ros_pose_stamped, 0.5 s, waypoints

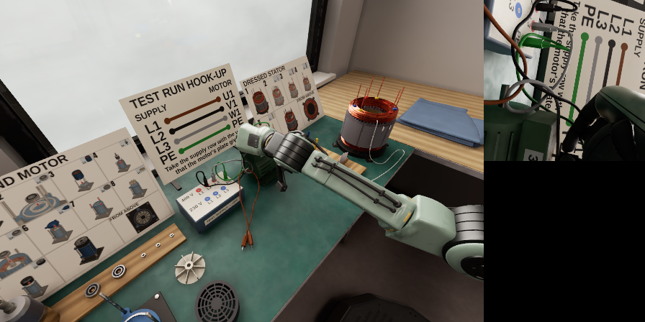R 696 25 944, 47 -73 -49, 86 50 8, 0, tips 19 47 129, 24 72 131, 8 54 77, -14 51 68. Camera 272 431 1362, 60 -47 -65, -66 -75 -7
pose: {position: {x: 0.6963, y: 0.0252, z: 0.9443}, orientation: {x: 0.448, y: 0.739, z: -0.219, w: 0.453}}
gripper: {position: 0.0000}
thumb: {thumb_x: 0.0194, thumb_y: 0.0472, thumb_z: 0.1287}
index: {index_x: 0.0239, index_y: 0.0718, index_z: 0.1309}
middle: {middle_x: 0.0082, middle_y: 0.0535, middle_z: 0.0769}
ring: {ring_x: -0.0136, ring_y: 0.0509, ring_z: 0.0685}

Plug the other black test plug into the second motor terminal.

pose: {position: {x: 0.6969, y: 0.0247, z: 0.9430}, orientation: {x: 0.505, y: 0.701, z: -0.260, w: 0.432}}
gripper: {position: 0.0001}
thumb: {thumb_x: 0.0262, thumb_y: 0.0692, thumb_z: 0.1146}
index: {index_x: 0.0289, index_y: 0.0508, index_z: 0.1178}
middle: {middle_x: 0.0082, middle_y: 0.0545, middle_z: 0.0759}
ring: {ring_x: -0.0136, ring_y: 0.0519, ring_z: 0.0675}
